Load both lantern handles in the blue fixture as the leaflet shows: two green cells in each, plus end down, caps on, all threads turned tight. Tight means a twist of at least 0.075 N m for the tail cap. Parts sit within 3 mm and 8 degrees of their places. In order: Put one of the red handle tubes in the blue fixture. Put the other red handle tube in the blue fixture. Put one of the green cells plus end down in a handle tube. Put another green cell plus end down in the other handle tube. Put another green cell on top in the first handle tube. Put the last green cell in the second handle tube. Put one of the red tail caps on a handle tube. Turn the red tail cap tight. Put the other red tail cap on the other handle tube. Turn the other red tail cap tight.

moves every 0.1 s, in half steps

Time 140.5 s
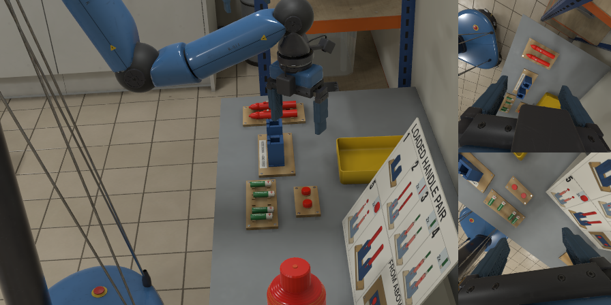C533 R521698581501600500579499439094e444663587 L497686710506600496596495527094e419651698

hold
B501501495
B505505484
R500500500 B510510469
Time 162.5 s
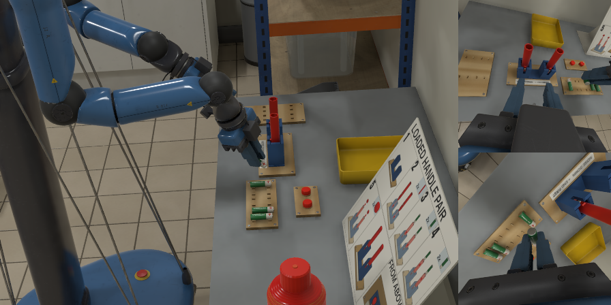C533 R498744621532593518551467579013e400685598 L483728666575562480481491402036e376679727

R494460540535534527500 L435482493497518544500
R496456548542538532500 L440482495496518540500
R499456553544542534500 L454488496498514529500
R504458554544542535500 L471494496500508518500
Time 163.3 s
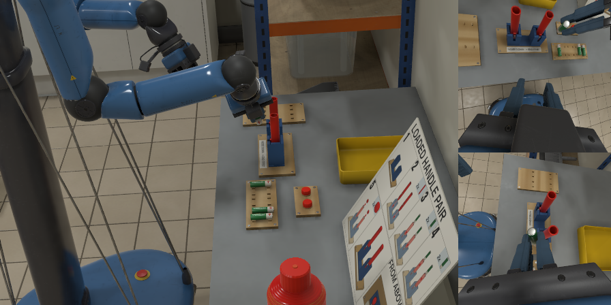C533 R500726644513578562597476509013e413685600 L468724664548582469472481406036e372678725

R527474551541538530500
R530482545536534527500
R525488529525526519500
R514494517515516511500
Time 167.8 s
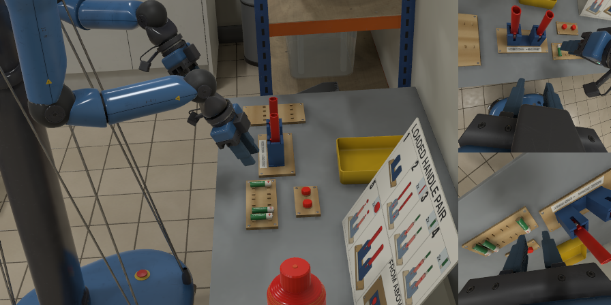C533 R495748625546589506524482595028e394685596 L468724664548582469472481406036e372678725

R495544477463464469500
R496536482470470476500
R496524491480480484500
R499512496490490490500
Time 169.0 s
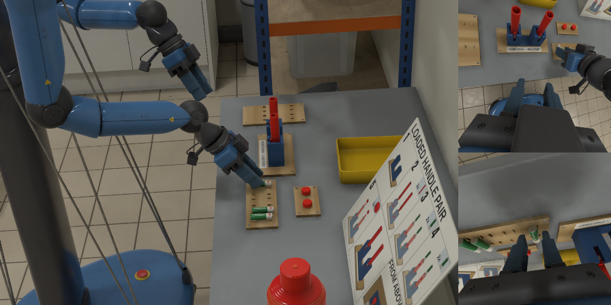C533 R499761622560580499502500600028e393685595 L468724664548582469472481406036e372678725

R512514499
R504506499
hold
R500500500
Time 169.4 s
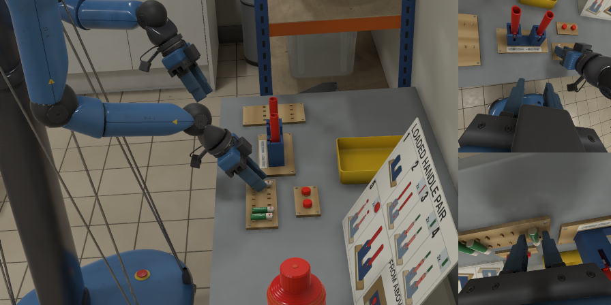C533 R500762622560580499502500600028e395685596 L468724664548582469472481406036e372678725

hold
R500500500500500500472
hold
hold
hold
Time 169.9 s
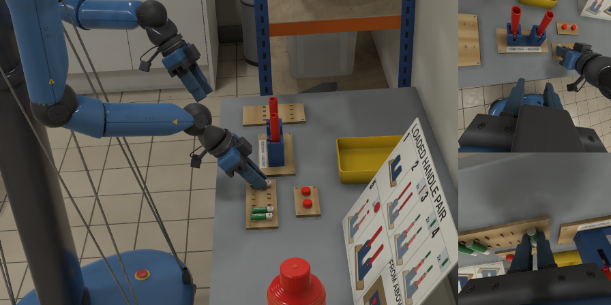C533 R500762622560580499502500600013e395685596 L468724664548582469472481406036e372678725

hold
hold
R500498500
R498486500505504503500
R498474500512510508500
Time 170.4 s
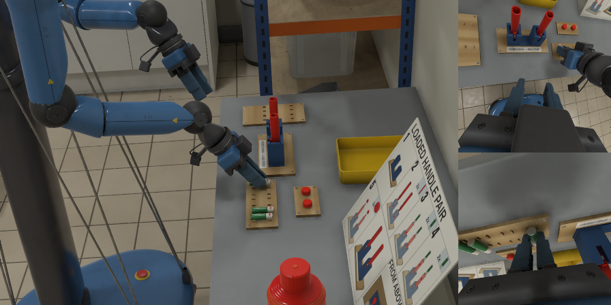C533 R500761622559580499503498600013e395685596 L468724664548582469472481406036e372678725

R498466502524524517500
R497464507538540527500
R498462509545546529500
R500462510546546531500
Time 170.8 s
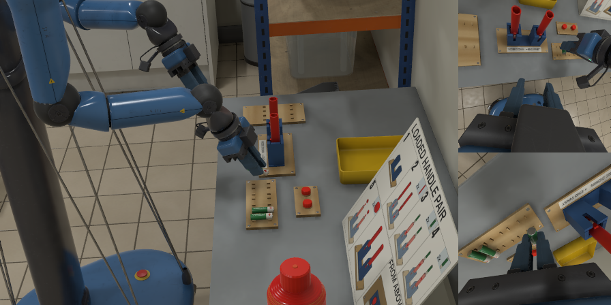C533 R499752623544589510536473589013e397685597 L468724664548582469472481406036e372678725

R501462512546544531500
R501460514546544531500
R501460514546546531500
R503460516546546531500
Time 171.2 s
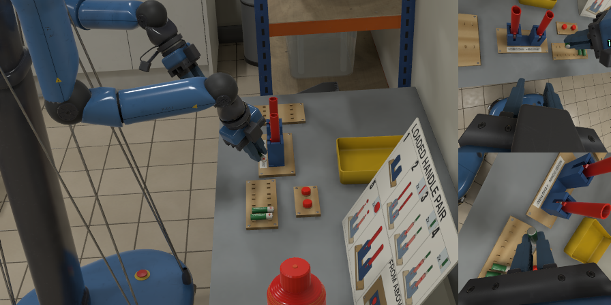C533 R499744626529591530570459558013e402685599 L468724664548582469472481406036e372678725

R505460515546546531500
R507458515548546531500
R506458517548544531500
R508458517546544531500
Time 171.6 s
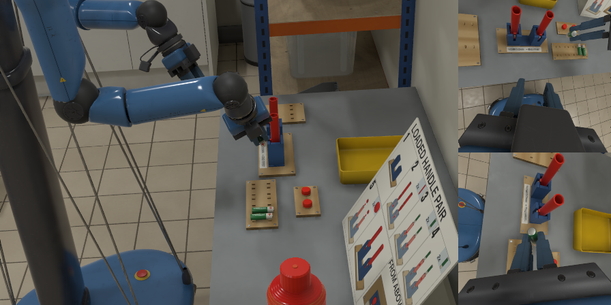C533 R501734630523582552593465514013e407685599 L468724664548582469472481406036e372678725

R510458516546546531500
R510458516545546529500
R510458516543542528500
R509460514540540526500
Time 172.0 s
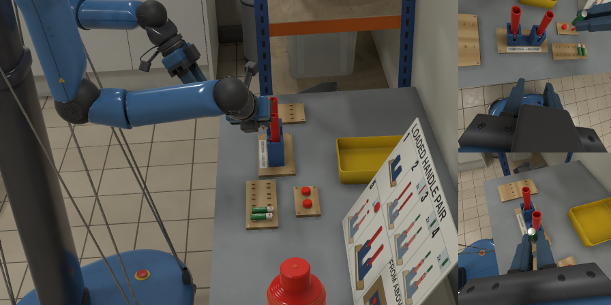C533 R503725634527567569596489473013e408685598 L468724664548582469472481406036e372678725

R508470510531530520500
R506482507519518512500
R503492503510508506500
R500498502
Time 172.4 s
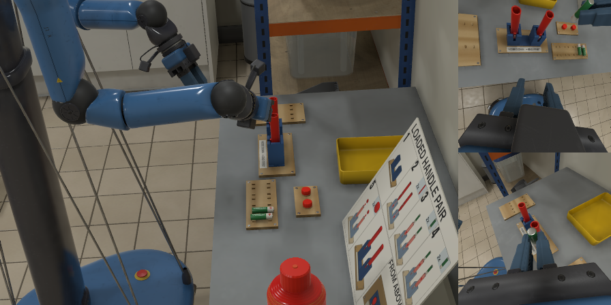C533 R504721635531560574592501461013e406685598 L468724664548582469472481406036e372678725

hold
hold
R505500513
R513500530
R519500543
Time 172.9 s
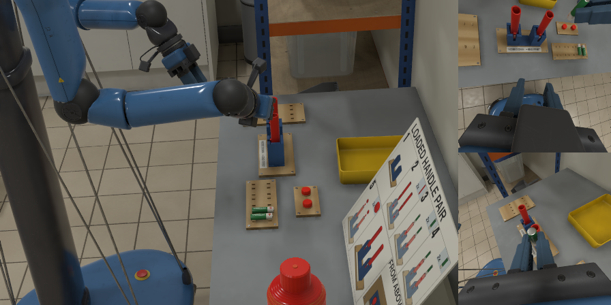C533 R505722638531560574592501461013e408685598 L468724664548582469472481406036e372678725

R521504549502502500500
R516508537
R509512523
R504516509
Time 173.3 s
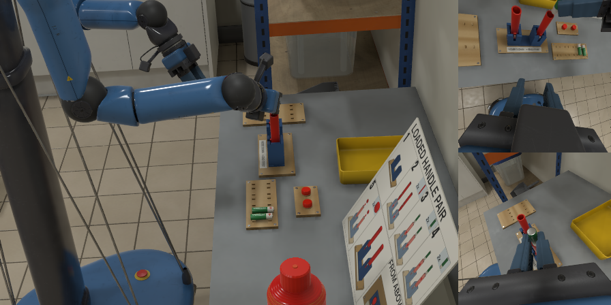C533 R509724646531559574592501461013e411685599 L468724664548582469472481406036e372678725

R500518502
R498518500
R500514500
R500508500
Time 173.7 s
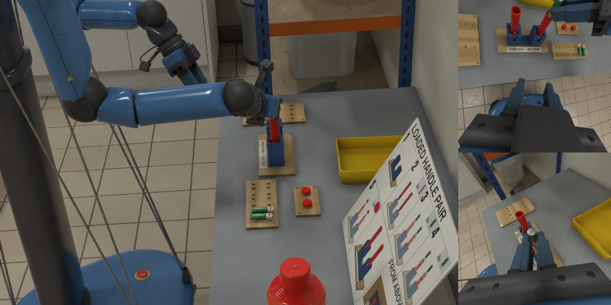C533 R509727647531559574592501461013e411685599 L468724664548582469472481406036e372678725

hold
hold
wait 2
R500498500500500500515
hold
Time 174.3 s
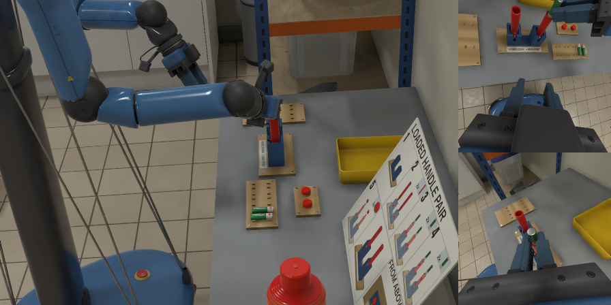C533 R509728647531559574592501461013e411685599 L468724664548582469472481406036e372678725

R500500500
hold
R500498498
R495490487497496497500
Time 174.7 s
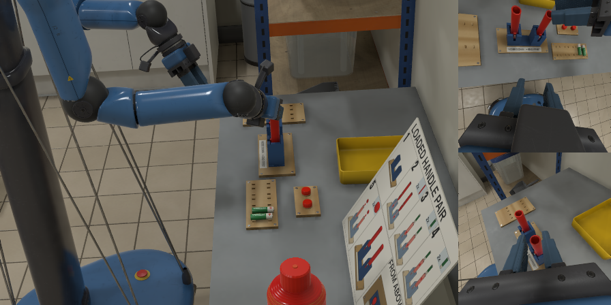C533 R509727646531559574592500461028e411685599 L468724664548582469472481406036e372678725

R488486474490492494500
R483498457476478485500
R478514443462462475500
R477526440452454469500
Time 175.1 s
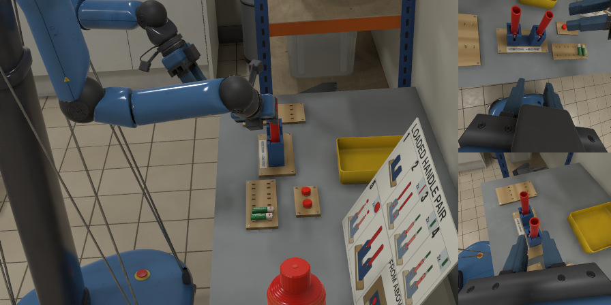C533 R506727638527568568596484478028e410685598 L468724664548582469472481406036e372678725

R479532439452452469500
R481534441452452469500
R483536440451454470500
R483536440450454468500
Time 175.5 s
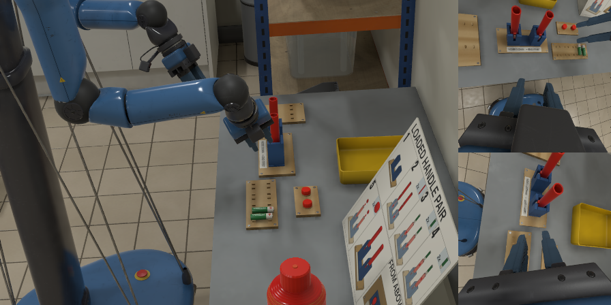C533 R501736622524586545587460528028e407685598 L468724664548582469472481406036e372678725

R483536440452454467500
R485536440452454469500
R487536439452454469500
R487534441452454469500
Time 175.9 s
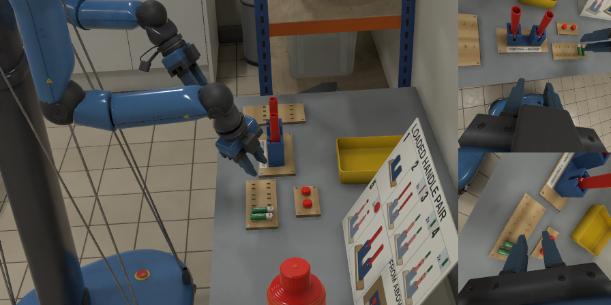C533 R497744609533591523559461570028e399685598 L468724664548582469472481406036e372678725

R488534443452454467500
R488534443452454467500
R488532445452454469500
R491530449455458471500
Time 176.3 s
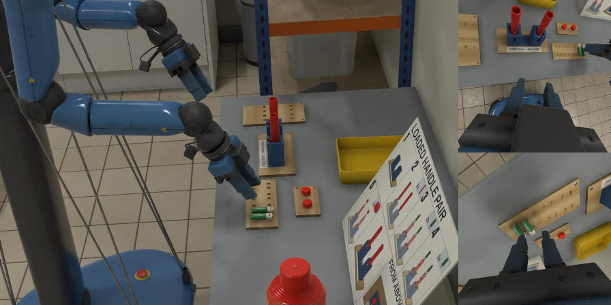C533 R495750598547588507527478594028e389685599 L468724664548582469472481406036e372678725

R490528455459462472500
R493518469471472480500
R496510480481484488500
R500504490
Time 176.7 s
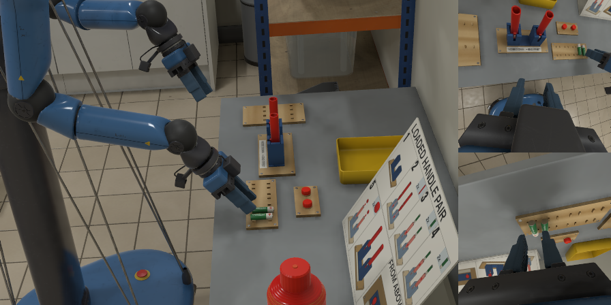C533 R494755591560580499503500600028e383684601 L468724664548582469472481406036e372678725

R500502498498498498500
hold
hold
R500500500500500500489
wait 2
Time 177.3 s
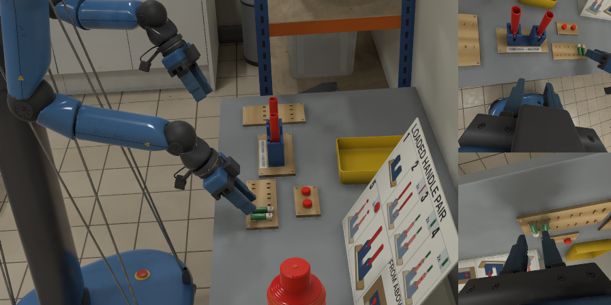C533 R494755591560580499502500600028e383683601 L468724664548582469472481406036e372678725

hold
hold
hold
R500500500
R506508499
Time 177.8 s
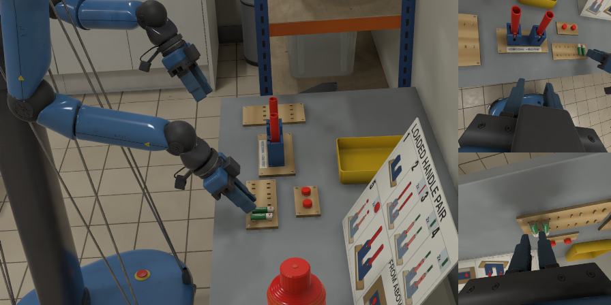C533 R494755591560580499502500600017e383683601 L468724664548582469472481406036e372678725

R512514497
R516516499
R514518499
R512518499
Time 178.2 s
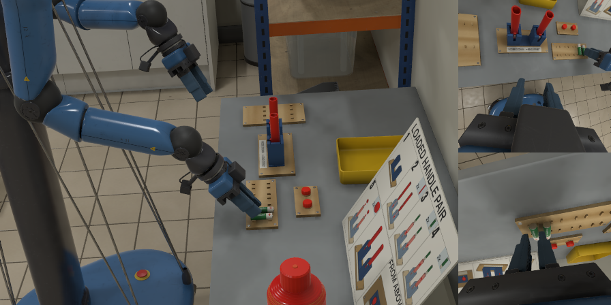C533 R497759590560580499502500600017e387684600 L468724664548582469472481406036e372678725

R512516499
R510514500
R508510500
R506506501
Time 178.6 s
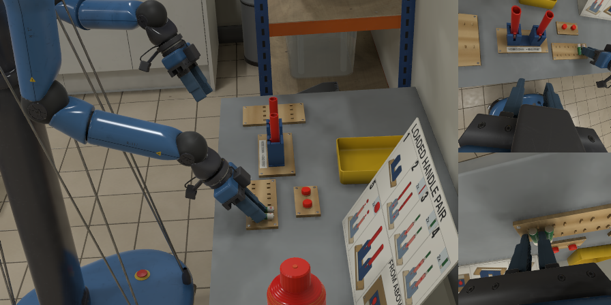C533 R499762590560580499502500600017e390685600 L468724664548582469472481406036e372678725

hold
hold
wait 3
R498500498
hold
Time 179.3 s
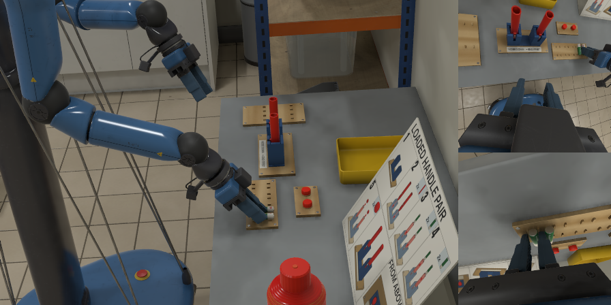C533 R499762590560580499502500600017e390685600 L468724664548582469472481406036e372678725

hold
R500498500
hold
hold
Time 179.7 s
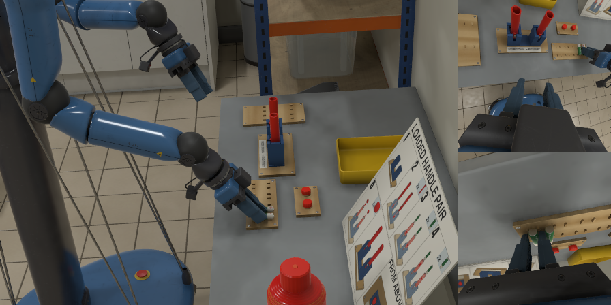C533 R499762590560580499502500600017e390685600 L468724664548582469472481406036e372678725

R500500500500500500483
hold
hold
hold
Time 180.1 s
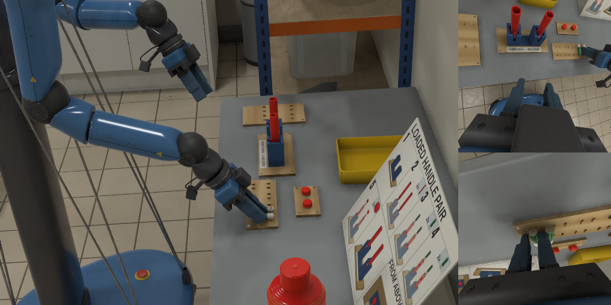C533 R499762590560580499502500600017e390685600 L468724664548582469472481406036e372678725

hold
hold
hold
R500490498502502502500
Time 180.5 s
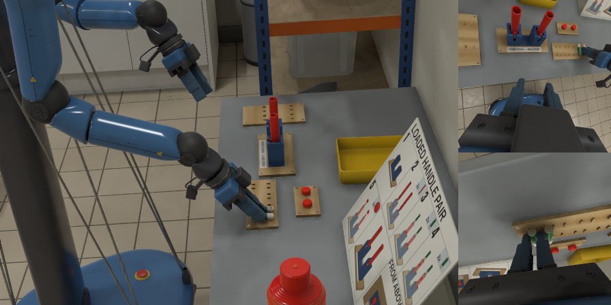C533 R499762590560580499502500600013e390685600 L468724664548582469472481406036e372678725

R500474500505504505500
R499456513517516513500
R498442531532532526500
R502438547540540532500
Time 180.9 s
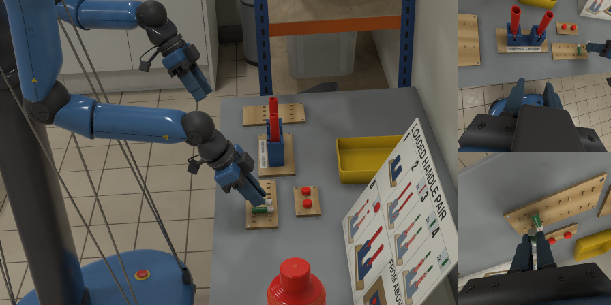C533 R499751595549587504520484597013e391685599 L468724664548582469472481406036e372678725

R504440558544544535500
R504442565547544537500
R504444569547544537500
R505446572545544537500
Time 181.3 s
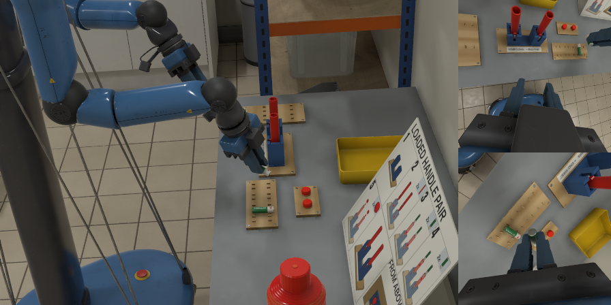C533 R500739609529593522557465574013e401685598 L468724664548582469472481406036e372678725

R506448576545544537500
R509450580546542535500
R509452582546544535500
R509454582547544537500
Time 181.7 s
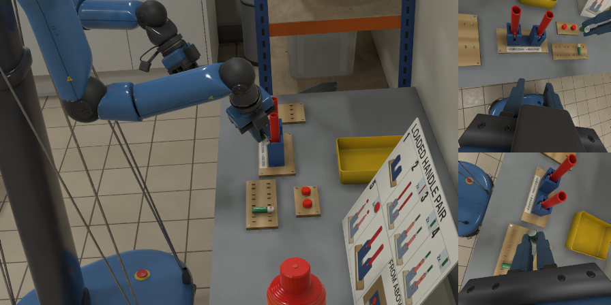C533 R502728626516588546586465537013e412685598 L468724664548582469472481406036e372678725

R512456583547544537500
R513462587546544535500
R515468589544544535500
R513478581542540534500
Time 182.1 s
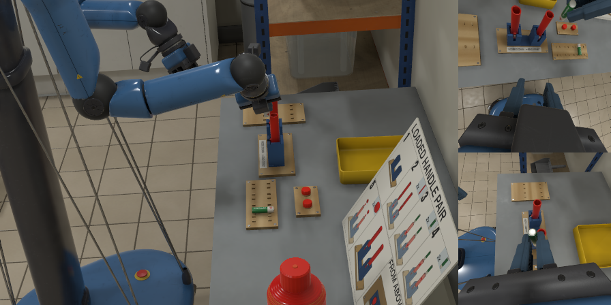C533 R504721642513574566598481502013e417684599 L468724664548582469472481406036e372678725

R513490571537536529500
R511498551529528520500
R507502531519518512500
R503504516510510506500
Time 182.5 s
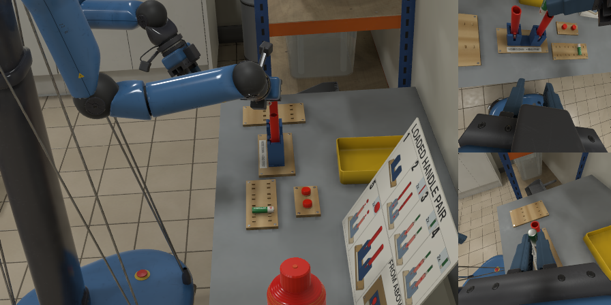C533 R507721654517561578598500478013e417684600 L468724664548582469472481406036e372678725

hold
hold
R503500516
R507500533
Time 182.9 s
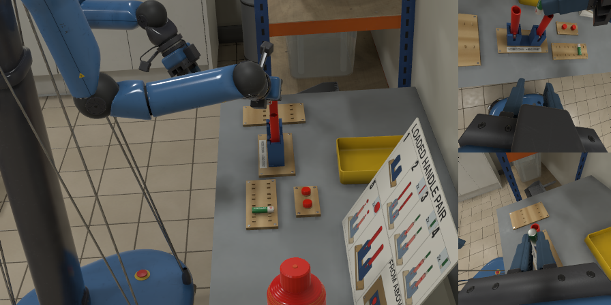C533 R507721656518560578597500478013e417684600 L468724664548582469472481406036e372678725

R510502547
R511504553
R508510539500502500500
R506514519
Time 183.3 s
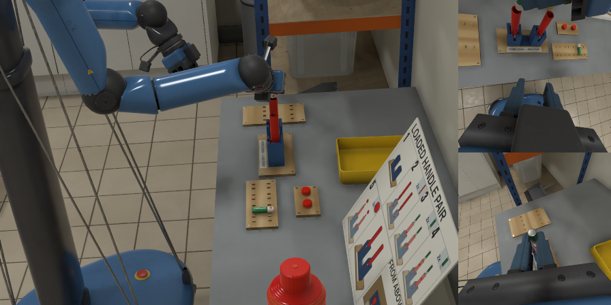C533 R509723666518560578597501477013e421683603 L468724664548582469472481406036e372678725

R501518506
R500518500
R500518500
R500514500
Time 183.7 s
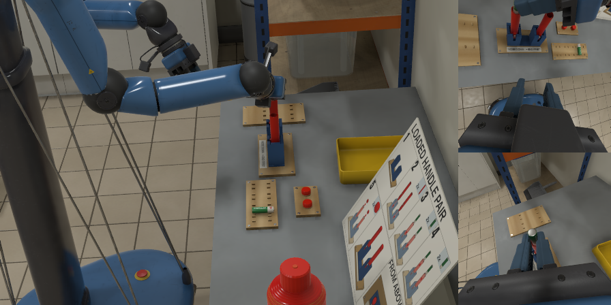C533 R510727667518560578597501477013e421683603 L468724664548582469472481406036e372678725

R500508500
hold
hold
R498500500500500500515
hold
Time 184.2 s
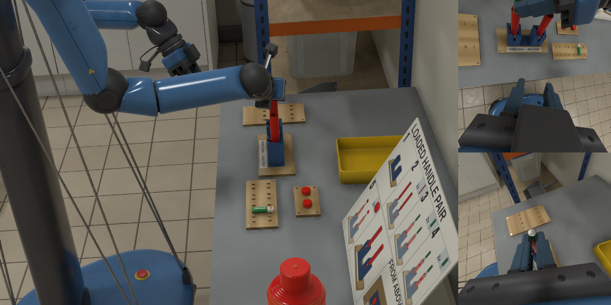C533 R510728667518560578597500477013e422683603 L468724664548582469472481406036e372678725

hold
hold
R500498498
R497490486498498498500
